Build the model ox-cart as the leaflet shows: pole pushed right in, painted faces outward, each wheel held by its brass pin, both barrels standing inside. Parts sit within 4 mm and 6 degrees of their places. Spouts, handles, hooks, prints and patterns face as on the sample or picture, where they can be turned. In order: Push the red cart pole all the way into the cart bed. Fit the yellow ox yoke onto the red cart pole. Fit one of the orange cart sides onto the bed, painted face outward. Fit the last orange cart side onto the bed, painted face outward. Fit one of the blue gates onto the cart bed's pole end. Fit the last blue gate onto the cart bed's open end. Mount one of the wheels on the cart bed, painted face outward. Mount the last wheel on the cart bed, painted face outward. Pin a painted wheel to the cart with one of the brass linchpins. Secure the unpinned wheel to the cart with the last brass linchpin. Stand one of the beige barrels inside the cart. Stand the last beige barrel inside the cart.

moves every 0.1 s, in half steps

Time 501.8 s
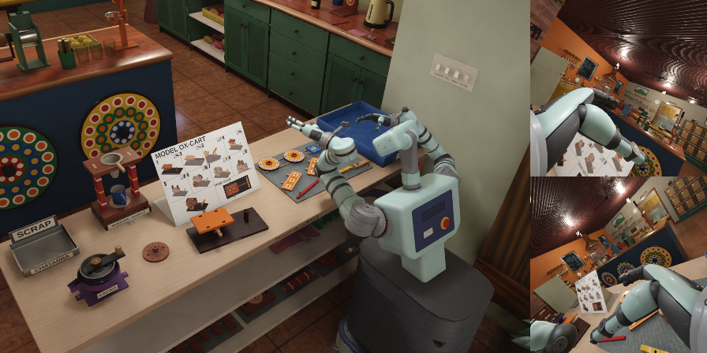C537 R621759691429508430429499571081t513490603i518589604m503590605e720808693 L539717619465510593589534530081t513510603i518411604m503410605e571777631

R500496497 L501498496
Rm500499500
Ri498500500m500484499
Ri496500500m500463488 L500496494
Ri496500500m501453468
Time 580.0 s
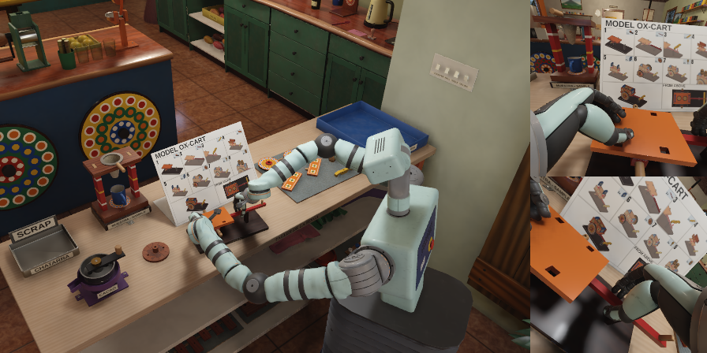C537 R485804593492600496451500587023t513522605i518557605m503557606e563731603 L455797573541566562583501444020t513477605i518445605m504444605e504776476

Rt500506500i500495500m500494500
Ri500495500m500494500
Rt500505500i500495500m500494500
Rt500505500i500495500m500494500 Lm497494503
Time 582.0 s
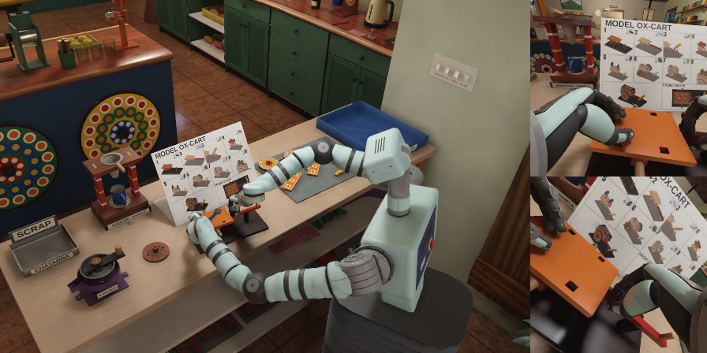C537 R479805590491600498451497587006t512530604i518548605m504549606e559734596 L455797573541567562583501444021t513477605i518445605m504444605e504776476

R494498495
R497498497 Lm498494503
R502498501
hold
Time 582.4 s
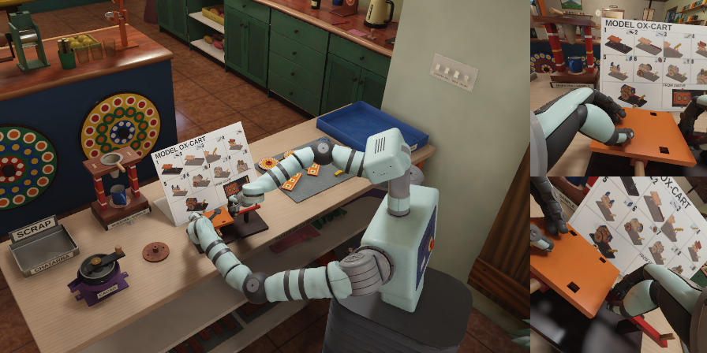C537 R479805590490600498451497587006t512530604i518549605m504549606e559734596 L455797573541567562583501444021t513477605i518445605m504444605e504776476

hold
Rt503514495i499491497m500494497 L503496500
R500496500t501505499i500497499m500498499 L503480500
R503482500t500499500i500501500m500501500 L503464500
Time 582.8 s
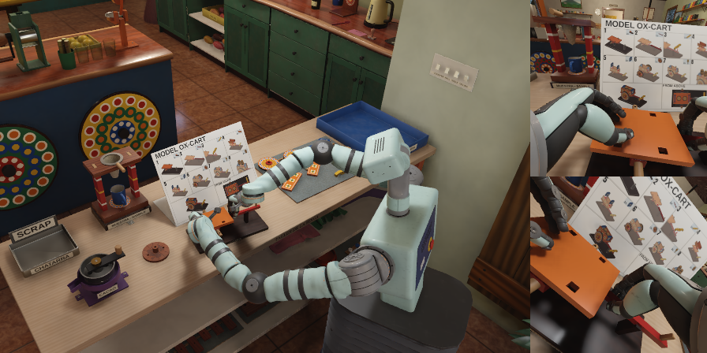C537 R479805590490600498451497587006t512530604i518549605m503549606e559734597 L455796573541567562583500444022t513477605i518445605m502441607e503775476

R506464500 L503456500m501503499
R508452499500502500500i500501500m500501500 L504464498m502506498
R513452503502506501500t500498500i500502500m500503500 L507478498
R521456510502518501500t500492500i500508500m500508499 L506488500
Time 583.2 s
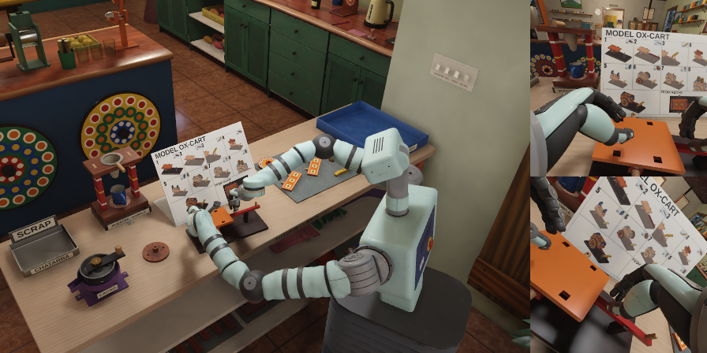C537 R480796590490599499453496588009t512529604i518550605m503551606e561727597 L455789573542567562583500444021t513477605i518445605m503443606e502772475

R530462520502528501500t501491500i500509500m500509499 Lm500501499
R541472529503534503500i500507500e508484509
R548480536503536503500m500503500
R553486540503538503500
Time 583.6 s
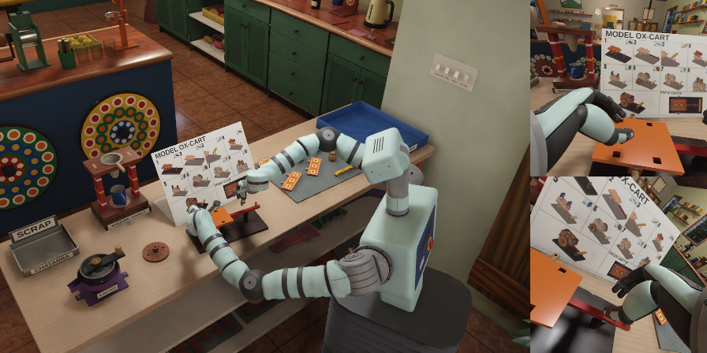C537 R486790595488599503473494596025t513521604i518558605m503559605e564721600 L455789573542567562583500444021t513477605i518445605m504444605e502771475

R556492540505538504500
R556494540504538501500
R554496541504538501500
R553498540504538501500
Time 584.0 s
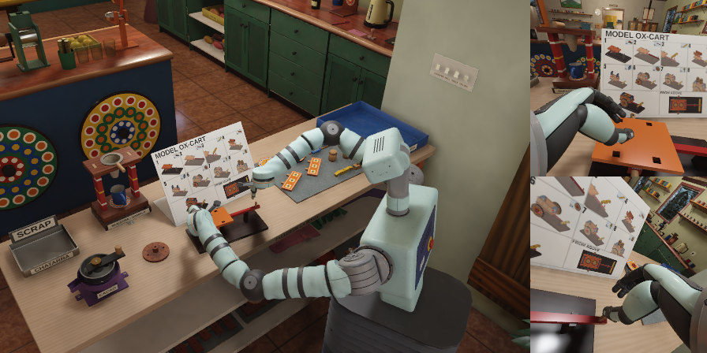C537 R498789604487599509501491600026t513520604i518559605m503559605e567717604 L455789573542567562583500444021t513477605i518445605m503444605e502771475

R553500540503538503500
R554500541503538503500
R554500541504538501500
R553502540504538501500
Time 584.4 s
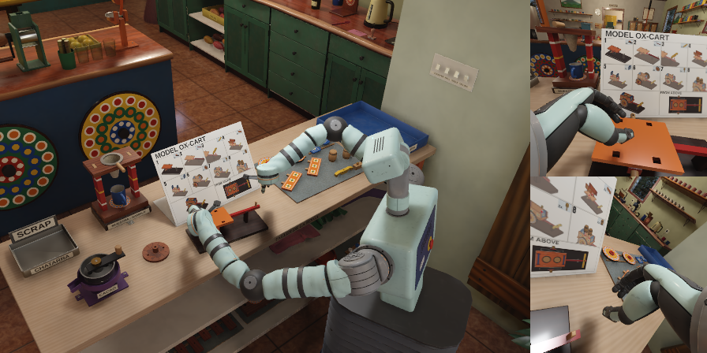C537 R511789614489598516533489594026t513520604i518559605m503559605e571715608 L455789573542567562583500444021t513477605i518445605m503444605e502771475

R553502540503538503500
R553502540503538503500
R553502540504538501500
R551502538504538501500
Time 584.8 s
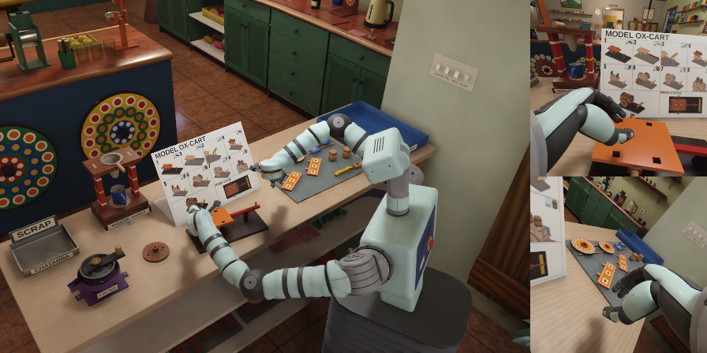C537 R522790623492597521559487580026t513520604i518559605m503559605e574715613 L455789573542567562583500444021t513477605i518445605m503444605e502771475

R551502538505538504500
R553502540505538504500
R553502540503538503500
R553504540503536503500e521516528
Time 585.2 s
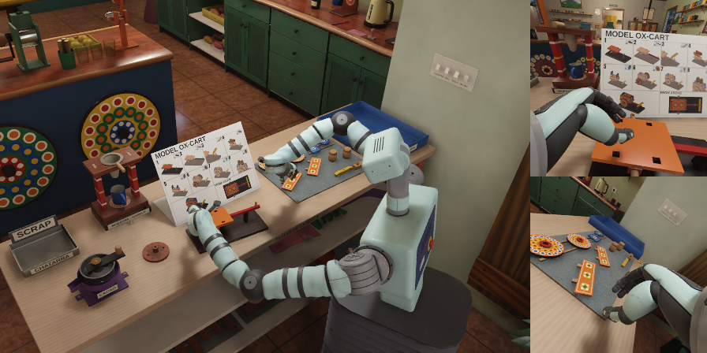C537 R533791632496597526580487558026t513520604i518559605m503559605e579716618 L455789573542567562583500444021t513477605i518445605m503444605e502771475

R553504540504536501500e522520529
R553504540504538501500e520516525
R553504540503538503500
R553506540505536504500
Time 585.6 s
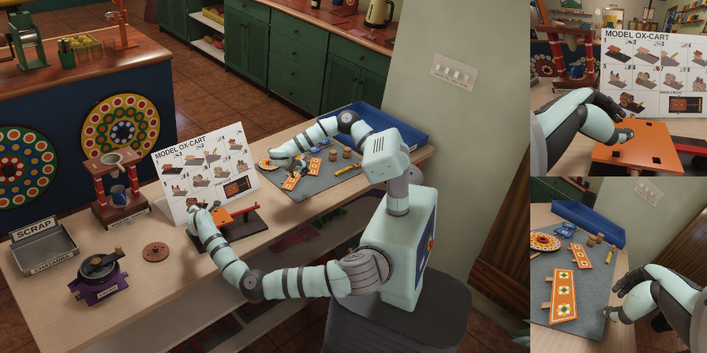C537 R545793642502596528594488533026t513520604i518559605m503559605e586718625 L455789573542567562583500444021t513477605i518445605m503444605e502772475

R553504540505538504500
R554504541503538503500
R554506541503536503500
R554506541503536503500
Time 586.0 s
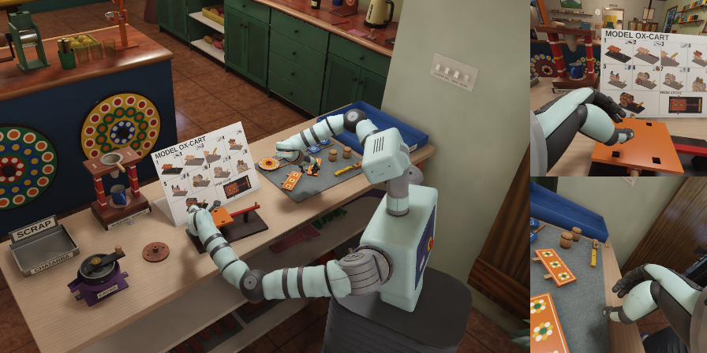C537 R557794651508595530599490505026t513520604i518559605m503559605e593720631 L455789573542567562583500444021t513477605i518445605m503444605e502772475

R556506542503538503500
R557506544506538502500
R557508544506536502500
R557508544503536503500
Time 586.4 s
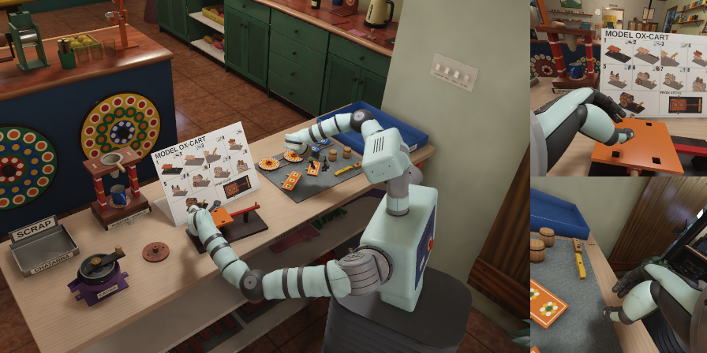C537 R569796661515595529597492475026t513520604i518559605m503559605e602723636 L455789573542567562583500444021t513477605i518445605m503444605e502772475

R559508545503538503500
R559510545505538504500
R560512546505536504500
R562514548503536503500
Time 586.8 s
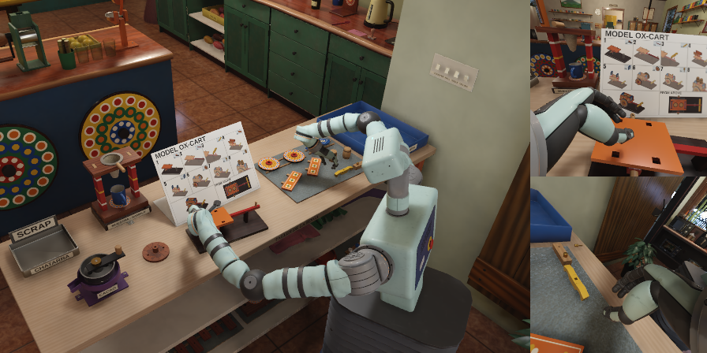C537 R583799672520594526586496448026t513520604i518559605m503559605e609727639 L455789573542567562583500444021t513477605i518445605m503444605e502772475

R562518548504536501500
R560524546506536502500
R557528544505534504500
R546528532503528503500
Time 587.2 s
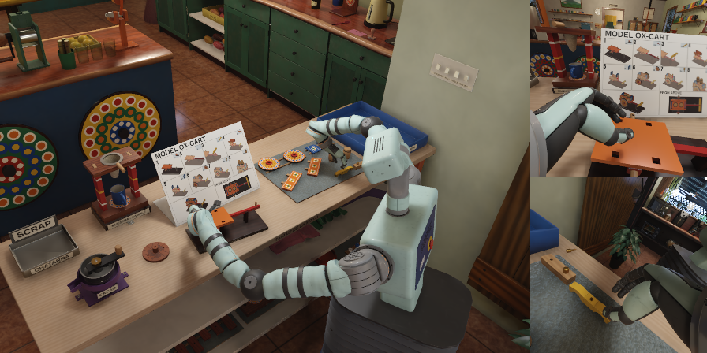C537 R596805683525594522568499427026t513520604i518559605m503559605e613735642 L455789573542567562583500444021t513477605i518445605m503444605e502772475

R528524519503520503500
R515516507504512501500
R507508501503506500500
R503502497
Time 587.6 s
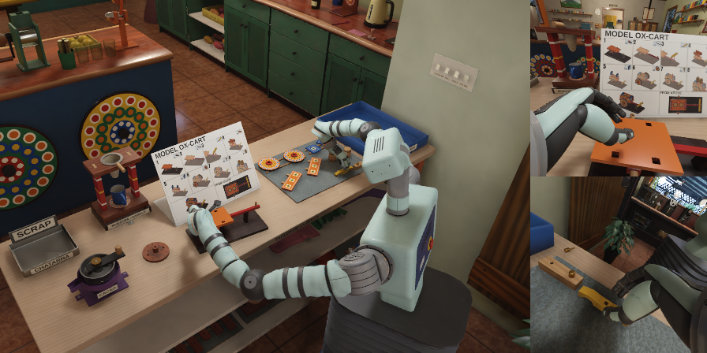C537 R600810686527594521559501419026t513520604i518559605m503559605e613740642 L455789573542567562583500444021t513477605i518445605m503444605e502772475

hold
hold
hold
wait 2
R501494493 L500498494
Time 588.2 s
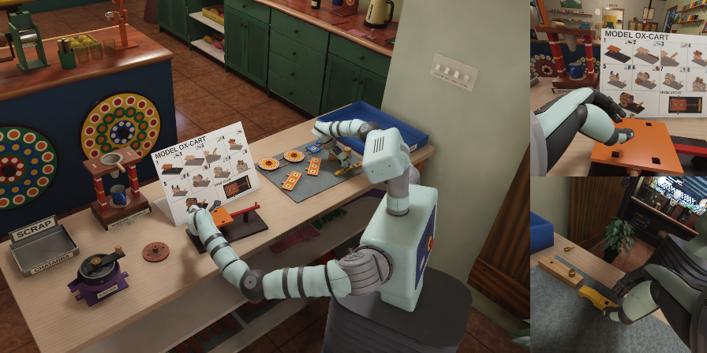C537 R600810686527594521559501419026t513520604i518559605m503559605e613740642 L455789573542567562583500444021t513477605i518445605m503444605e502772475

hold
L502496494
hold
hold
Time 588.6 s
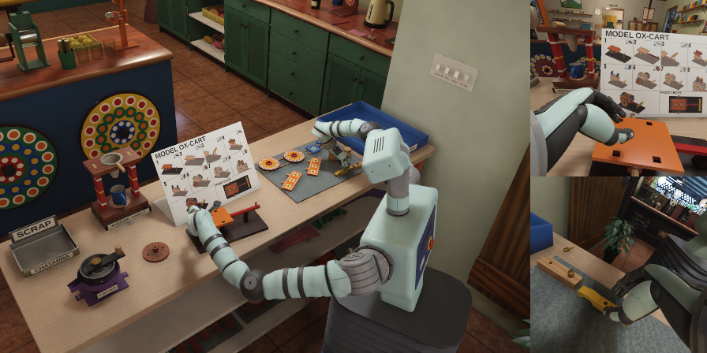C537 R600810686527594521559501419026t513520604i518559605m503559605e613740642 L455789573542567562583500444021t513477605i518445605m503444605e502772475

R505506497
R510518498497500500500
R508524499
R507524501
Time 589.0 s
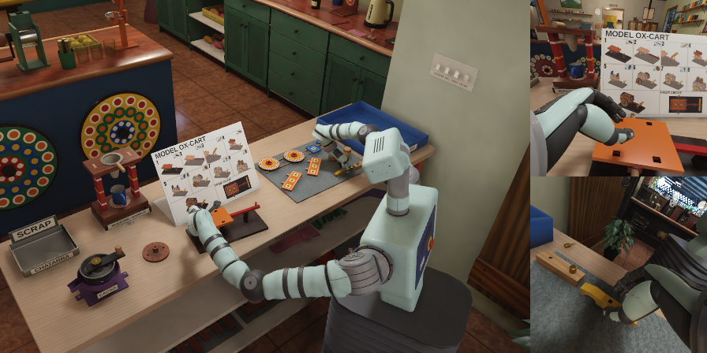C537 R602815686527594519559500419026t513520604i518559605m503559605e612743642 L455789573542567562583500444021t513477605i518445605m503444605e502772475

R506516500
R503508497
R501500496
hold
hold
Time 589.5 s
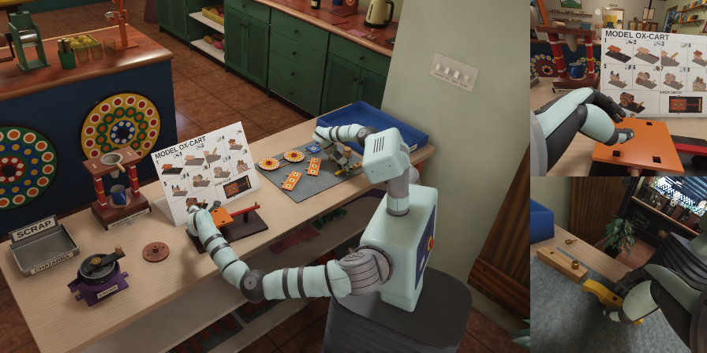C537 R602817686527594519559500419026t513520604i518559605m503559605e612745642 L455789573542567562583500444021t513477605i518445605m503444605e502772475

Rt500503500i500498500m500497500
Rt500506500i500495500m500495500
Rm500495500
Rt500505500i500495500m500495500
Rt500504500i500495500m500495500
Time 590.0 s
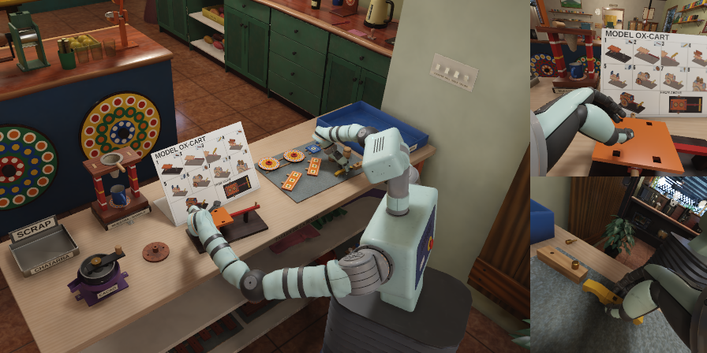C537 R602817686527594519559500419016t513526604i518554605m503554605e612745642 L455789573542567562583500444021t513477605i518445605m503444605e502772475

Rt500504500i500495500m500495500
Rt500499500i500495500m500495500
Rt500503499i500498499m500499499
Rt500506498i500498499
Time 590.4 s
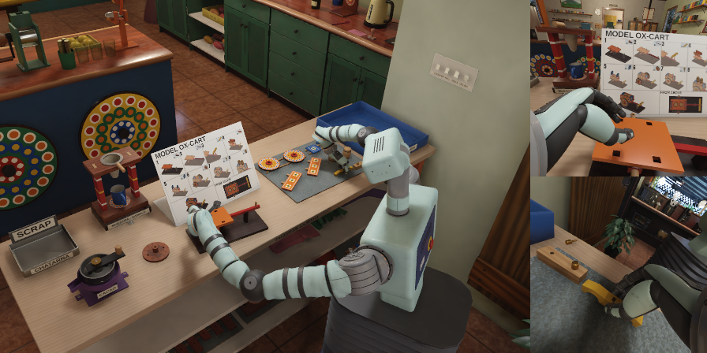C537 R602817686527594519559500419012t513525605i518550606m503550606e612745642 L455789573542567562583500444021t513477605i518445605m503444605e502772475

R503486497t500508498
R503474497t500508498i500497499m500498499
R501468496
R502468494t501506499i499496499
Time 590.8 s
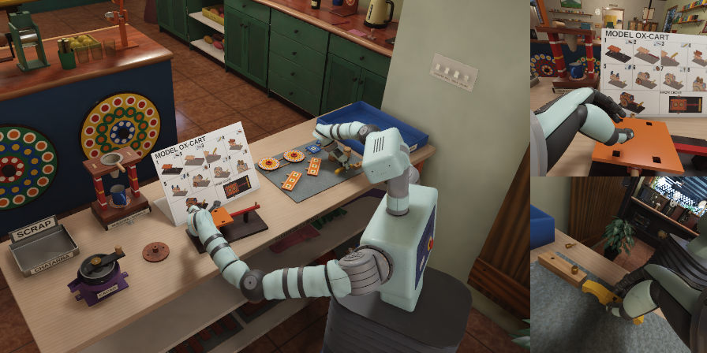C537 R602814686527594519559500419011t513528604i518551605m503552605e613742642 L455789573542567562583500444021t513477605i518445605m503444605e502772475

R501476496
R501486496
hold
R503494497
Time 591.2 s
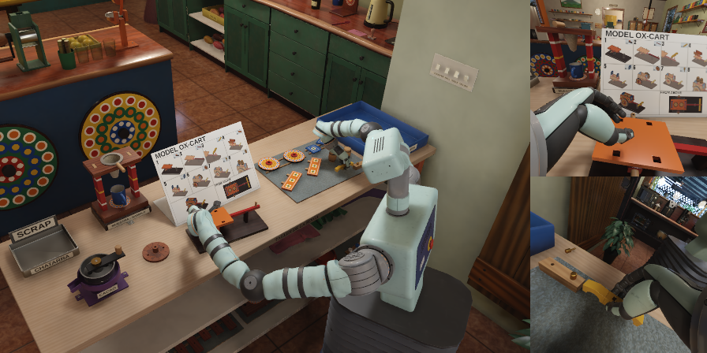C537 R602811686527594519559500419011t513528605i517551605m503551605e614740642 L455789573542567562583500444021t513477605i518445605m503444605e502772475

hold
hold
R497480492501508498500
R486464485501516498500
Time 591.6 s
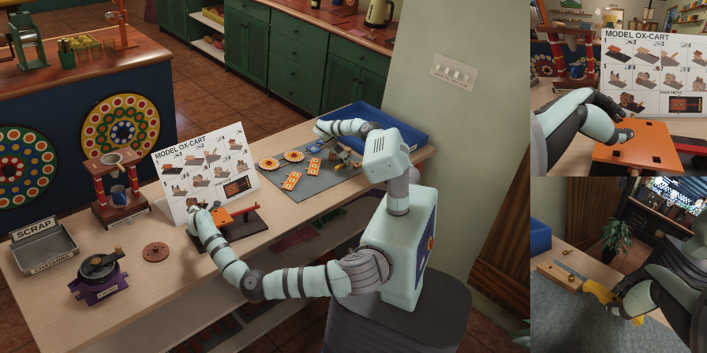C537 R601808686528594519556500417011t513528605i517551605m503551605e613739642 L455789573542567562583500444021t513477605i518445605m503444605e502772475

R466454469500524500500
R445448450500530500500
R433452440500536500500
R430460437500538500500
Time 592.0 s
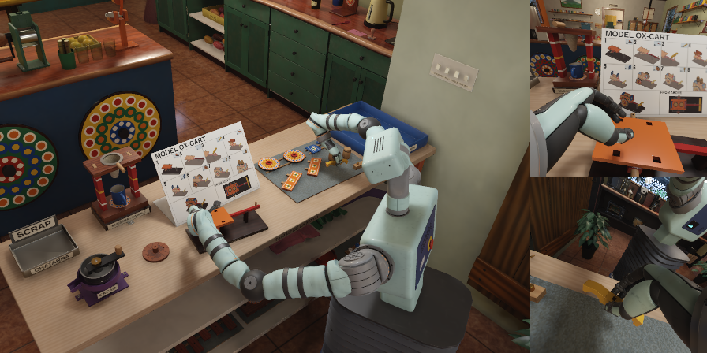C537 R591799677531594513538500407011t513528605i517551605m503551605e611735641 L455789573542567562583500444021t513477605i518445605m503444605e502772475

R427468435498538499500
R427472435498536499500
R425472434500536500500
R427474432500538500500
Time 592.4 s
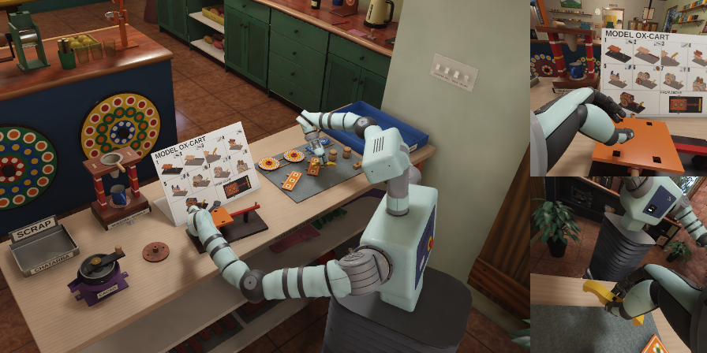C537 R572792662535594503507500400011t513528605i517551605m503551605e607733640 L455789573542567562583500444021t513477605i518445605m503444605e502772475

R427476432500538500500
R425478434500538500500
R425480434499538502500
R424480432499538502500
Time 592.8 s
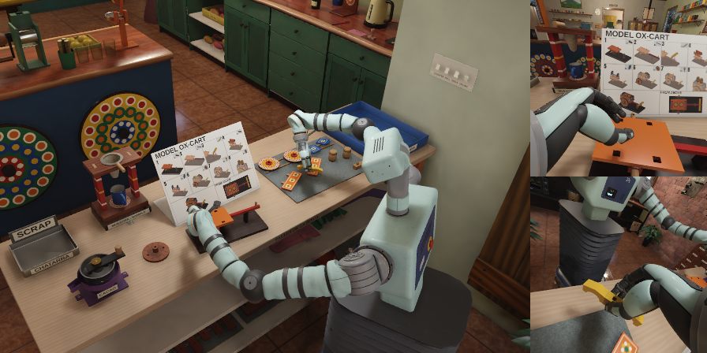C537 R555788647534594493479500402011t513528605i517551605m503551605e605734639 L455789573542567562583500444021t513477605i518445605m503444605e502772475

R424480432500538500500
R422480431500538500500
R422482431499538502500
R421484432499538502500t499506498m500498500
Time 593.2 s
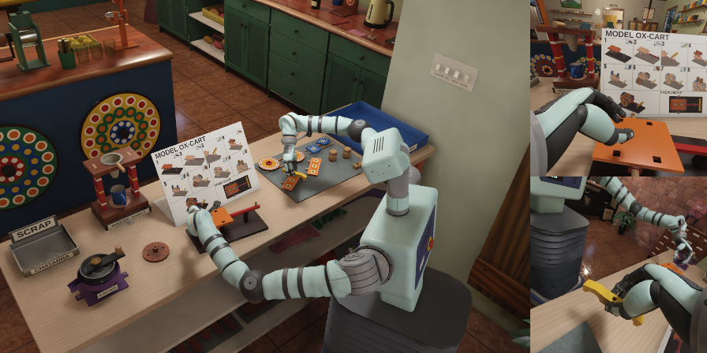C537 R539785634533593485456501410011t513528605i517551605m503551605e601736638 L455789572542567562583500444021t513477605i518445605m503444605e502772475

R421484430499536502500
R421486430500536503500
R421488430502534501500
R421490430500534500500
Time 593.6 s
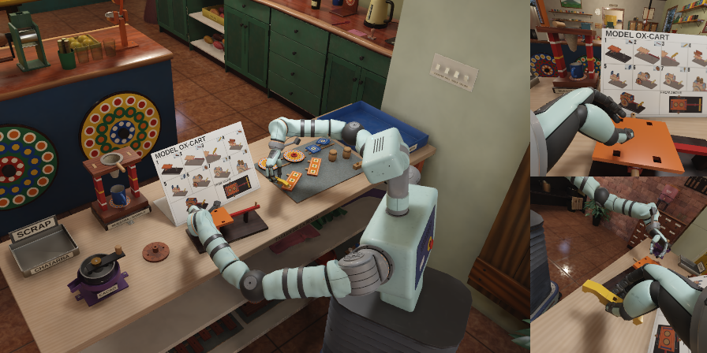C537 R519782617527593476431502427011t512528604i517551605m503552606e594737635 L455789572542567562583500444021t513477605i518445605m503444605e502772475

R421496430499534502500
R424504432500530503500
R434520441500528503500
R450534454499524502500
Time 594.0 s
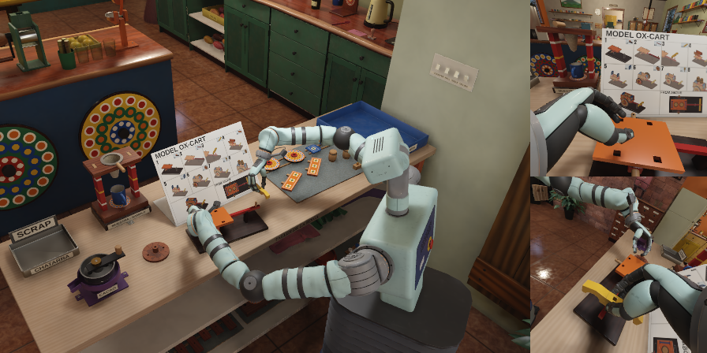C537 R503785604522593471417502444011t512528604i517551605m503552606e585739630 L455789572542567562583500444021t513477605i518445605m503444605e502772475

R472540474499516502500
R492538491 L503496500
R501528498
R503514500
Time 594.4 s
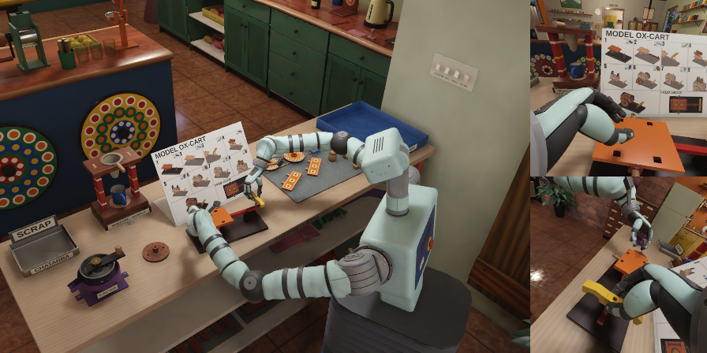C537 R500792602520593469415501448011t512528604i517551605m503552606e583744629 L455789573542567562583500444021t513477605i518445605m503444605e502772475

R504504498502500501500t501506499m500497499
R503500497
hold
hold
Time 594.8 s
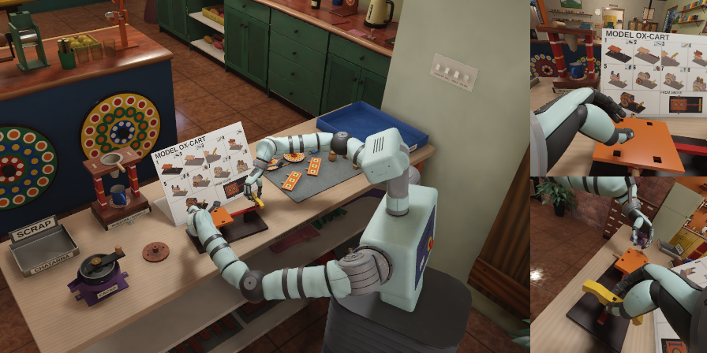C537 R500793602520593470415501448011t512528605i517551605m503551606e583744629 L455789572542567562583500444021t513477605i518445605m503444605e502772475

hold
hold
R504496501
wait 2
R504498498
hold
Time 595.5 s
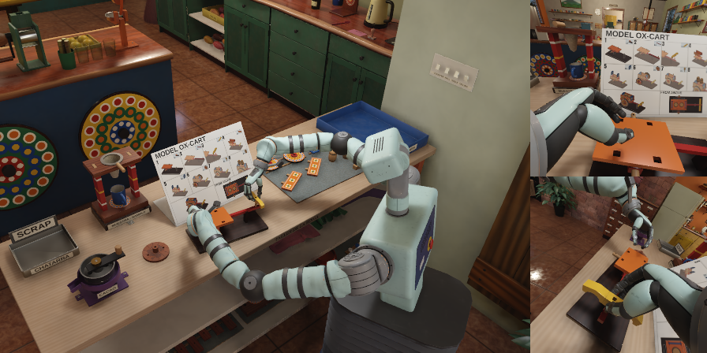C537 R501793602520593470415501448011t512528605i517551605m503551606e584744629 L455789572542567562583500444021t513477605i518445605m503444605e502772475

hold
R503498500502504504500
R506498500505506507500
R506500500503504505500
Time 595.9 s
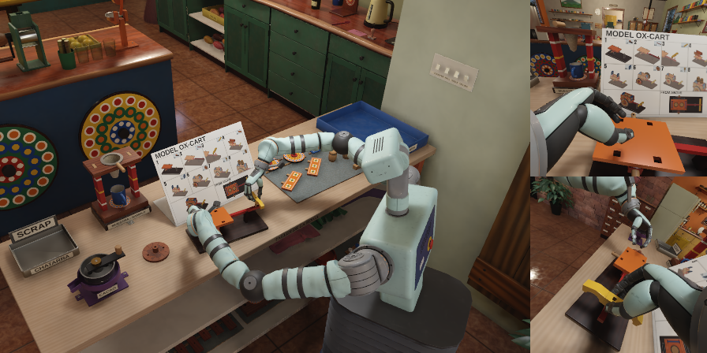C537 R501793603517594471413500450011t512528605i517551605m503551606e586744630 L455789572542567562583500444021t513477605i518445605m503444605e502772475

R504504498
R501506498
R501506498
hold
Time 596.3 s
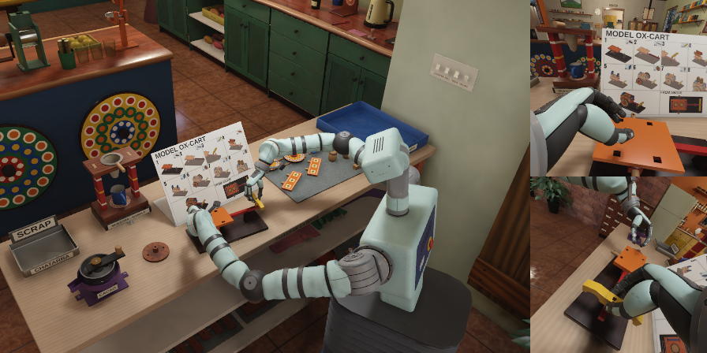C537 R501795603515594471413499451011t512528605i517551605m503551606e586745630 L455789572542567562583500444021t513477605i518445605m503444605e502772475

hold
hold
R504504498
R503512500
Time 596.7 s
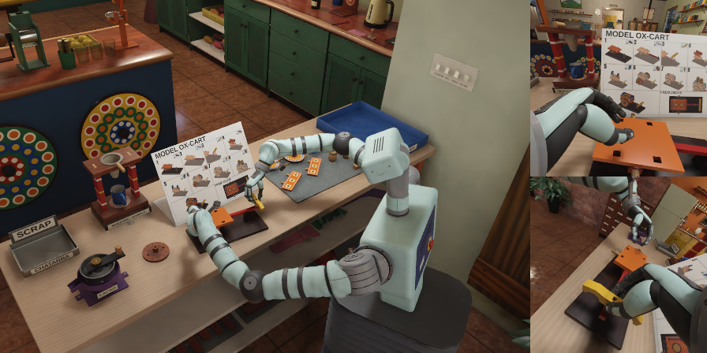C537 R501796603516594471413499450011t512528605i517551605m503551606e586745630 L455789572542567562583500444021t513477605i518445605m503444605e502772475

R501516498
R501516498
R504512498
R504506498
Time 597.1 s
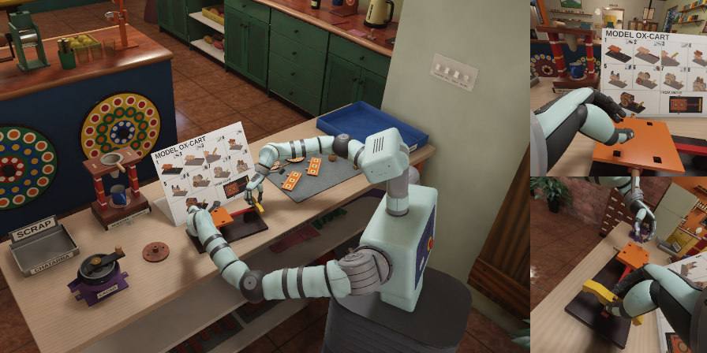C537 R501800603516594471413499450011t512528605i517551605m503551606e586748630 L455789573542567562583500444021t513477605i518445605m503444605e502772475

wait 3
Rt501503499i500498499m500499499
Rt499500500i500500501m500499500
Rt500499500i500501500m500501500
Rt500498500i500502500m500502500
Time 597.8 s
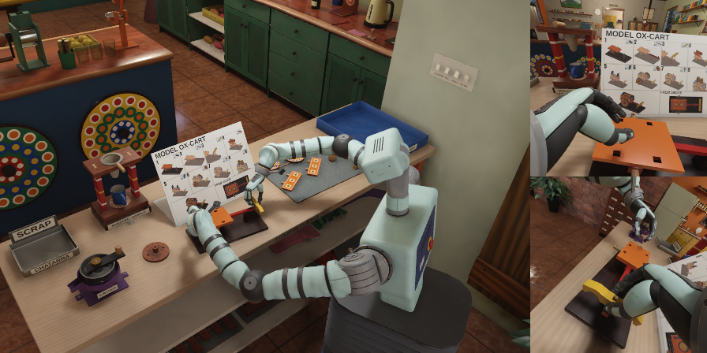C537 R501800603515594471413499450013t513527605i517552606m503552606e586748630 L455789572542567562583500444021t513477605i518445605m503444605e502772475

Rt500498500i500502499m500503500
Rt500497500i500503500m500503500
Rt500492500i500508500m500508500
Rt500491500i500508500m500508500
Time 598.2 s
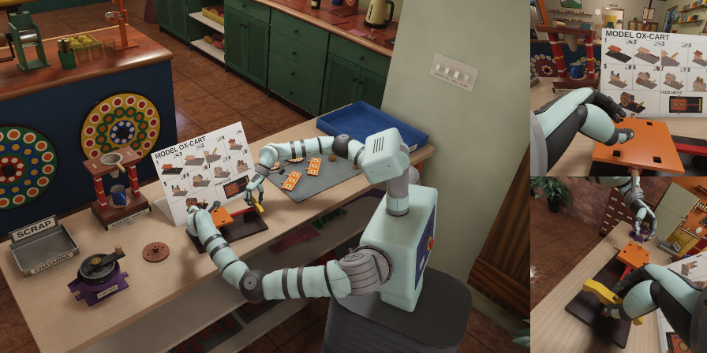C537 R501800603516594471413499451021t512523605i517556606m503556606e586748630 L455789572542567562583500444021t513477605i518445605m503444605e502772475

hold
Rt500497500
hold
hold
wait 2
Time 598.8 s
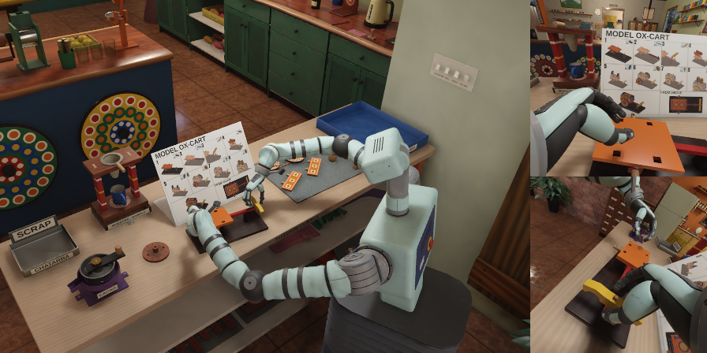C537 R501800603515594471413499451033t512516605i517562605m503562606e586748630 L455789572542567562583500444021t513477605i518445605m503444605e502772475

R502490501
R499478504
R498468506
R498464509
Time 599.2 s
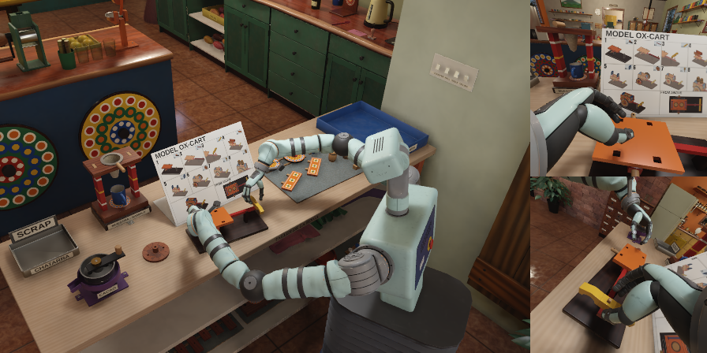C537 R500796604515594471413499450033t512516605i517562605m503562606e585746630 L455789572542567562583500444021t513477605i518445605m503444605e502772475

R498468509
R499478504
R502486501
hold
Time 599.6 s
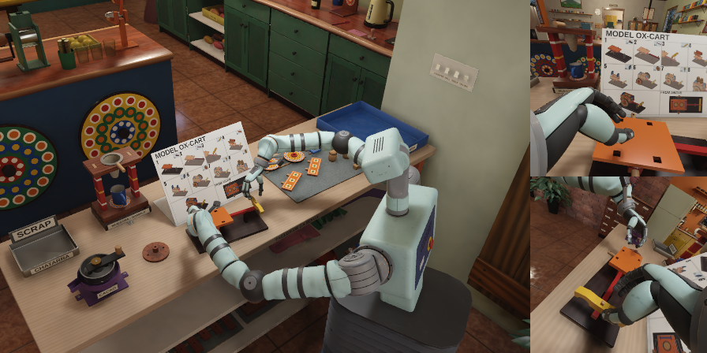C537 R500792605515594471413499451033t512516605i517562605m503562606e585744630 L455789572542567562583500444021t513477605i518445605m503444605e502772475

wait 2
Ri500501500m501499499
Rt500494500i499508501m501491494
Rt500484501i497518501m501478481
Rt500477499i496523499m501478468
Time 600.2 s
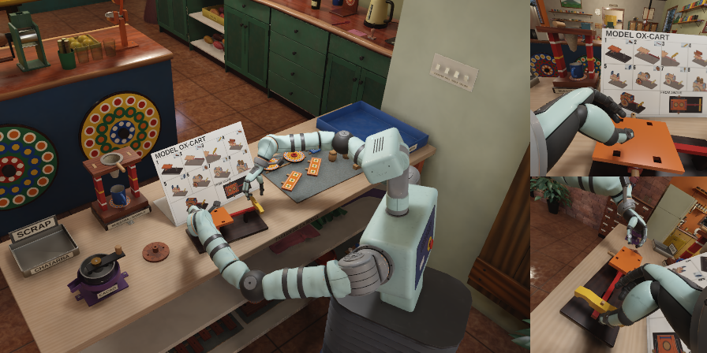C537 R500792605515594471413499451041t512506606i516575607m504546593e585744630 L455789572542567562583500444021t513477605i518445605m503444605e502772475

Rt501479498i497518497m501485466
Ri498510497m501495479
Rm501499489
Rm500499495
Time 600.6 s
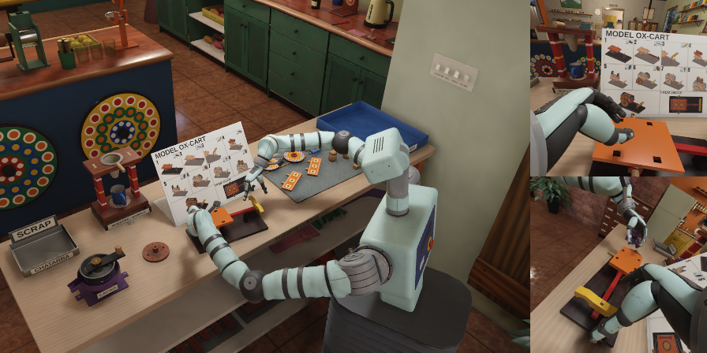C537 R500792605515594471413499451059t513490604i513586605m505537565e585744630 L455789572542567562583500444021t513477605i518445605m503444605e502772475

hold
hold
hold
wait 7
R505482504500504500500t500508501i500495500 L507488501499500507500t500501500i500498500m500498500
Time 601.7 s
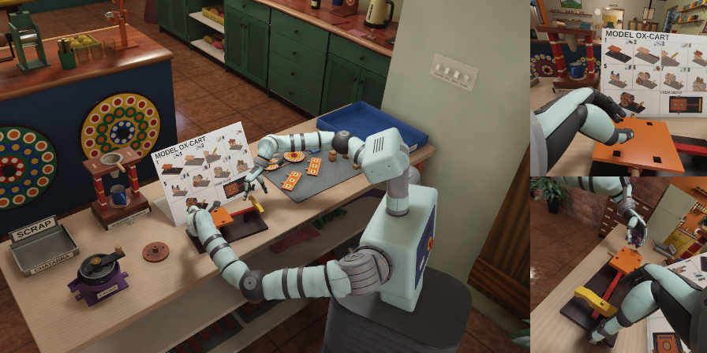C537 R500792605515594471413499451058t513490603i513586605m505536563e585744630 L455789573541567562583500444021t513477605i518445605m503444605e502772475

R508470515500512500500t500509501 L516480503498500514500
R526468538500522500500i500496500 L532476509496498523500
R543472563500528500500t500505500i500500499 L549476516495496530500
R553486577499532502500t499504500i499502499 L561478521497496534500
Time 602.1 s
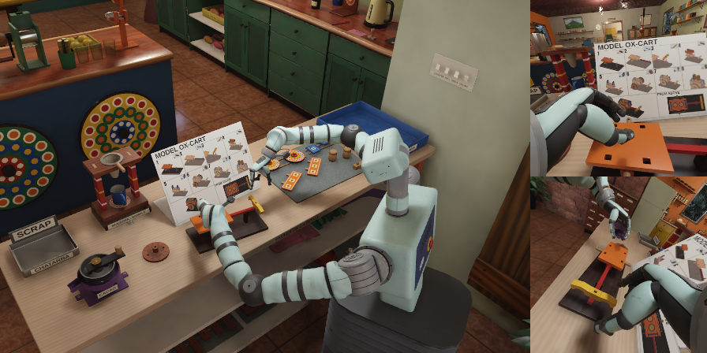C537 R506786616510595469406499467045t513500604i513577607m505536563e594740635 L462785575526575560583515446023t513478605i518443606m503442605e501771471

R557502581499532502500 L563482522496496536500
R559510579498532499500i500503498 L563486522494496535500
R557516578498534499500i500503498 L563490522497496534500
R557520575498532499500t500503500i500505499 L563492522497496534500
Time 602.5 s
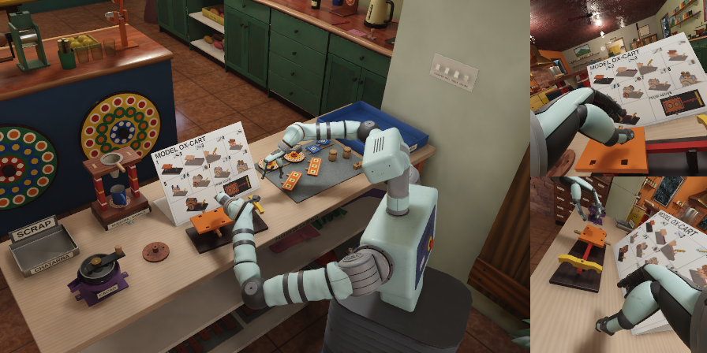C537 R518789634501594466400498493042t512502604i513577607m505536562e611739642 L475783580502581558578535448023t513478605i518443606m503442605e503775471

R558520573501532498500t500506501i500502500m500500498 L563490522496496536500
R557522575501532498500t501500500i500503498m500501500 L561490521496494536500
R555526574500530500500t500498500 L563492522496494536500
R555530571500528500500i500500499 L563494522494496535500
